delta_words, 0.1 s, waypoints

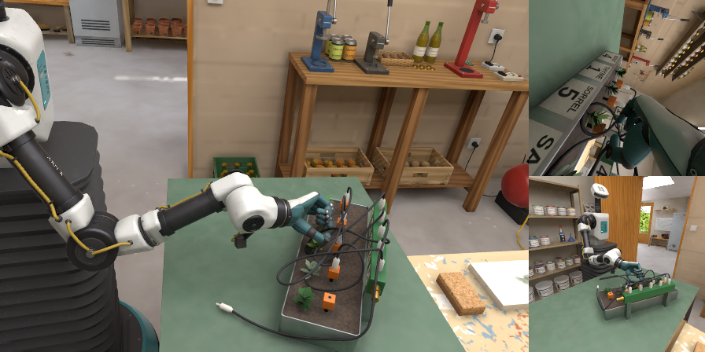R 209 590 706, 89 40 -23, 25 -2 97, 12, tips 18 28 107, 17 66 108, 6 44 74, -10 40 66, -22 39 60. Base. Camera 701, 5 54 84, 100 -9 0

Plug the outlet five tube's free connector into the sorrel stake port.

R left 59 up 26 away 18 tipaway 3 cw 1 tipleft 8 close 1t500500500i500500500m500500500r500500499l501500500 B500499500
